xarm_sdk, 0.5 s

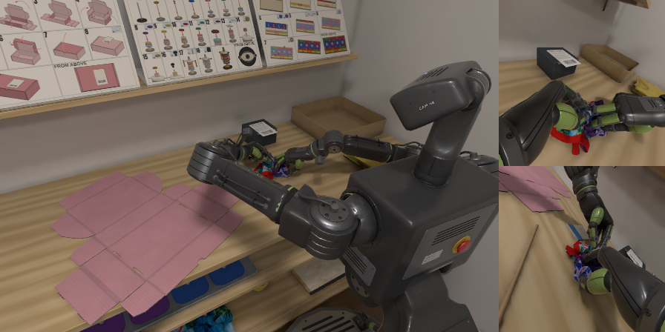R 528 4 762, 15 14 -98, 71 68 20, 32, tips 12 51 120, 21 94 126, 4 101 126, -11 43 56, -22 42 51. L 587 57 806, -31 -76 -57, -93 38 0, 0, tips 16 -41 123, 24 -52 126, 6 -49 123, -9 -37 59, -21 -38 54. Base. Camera -291 546 1466, 75 -34 -57, -40 -91 2
right.set_servo_cartesian([528.4, 3.7, 762.4, 168.2, 0.0, 133.7])
right.set_gripper_position(281)
right.move_thumb(12.5, 50.7, 119.6)
right.move_index(20.8, 93.7, 125.9)
right.move_middle(4.1, 101.1, 125.7)
right.move_ring(-10.5, 43.1, 56.0)
right.move_little(-22.1, 41.8, 51.1)
left.set_servo_cartesian([586.9, 56.9, 806.3, -179.6, -55.2, -112.6])
left.set_gripper_position(0)
left.move_thumb(15.6, -41.5, 123.4)
left.move_index(24.2, -51.6, 125.5)
left.move_middle(5.6, -48.7, 123.1)
left.move_ring(-9.4, -37.5, 58.5)
left.move_little(-20.5, -38.2, 54.4)
base.move(0.0, 0.0, 0.0)

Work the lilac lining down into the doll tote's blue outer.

right.set_servo_cartesian([528.4, 3.4, 758.0, 168.7, -0.1, 133.6])
right.set_gripper_position(463)
right.move_thumb(12.0, 42.1, 123.0)
right.move_index(21.4, 108.2, 123.3)
right.move_middle(4.1, 110.1, 125.1)
right.move_ring(-10.8, 43.4, 55.8)
right.move_little(-21.4, 41.0, 51.4)
left.set_servo_cartesian([586.8, 56.9, 806.3, -179.6, -55.2, -112.6])
left.set_gripper_position(3)
left.move_thumb(21.2, -80.8, 99.0)
left.move_index(17.5, -29.5, 113.6)
left.move_middle(4.4, -32.1, 112.5)
left.move_ring(-9.8, -37.7, 58.4)
left.move_little(-19.6, -38.2, 54.1)
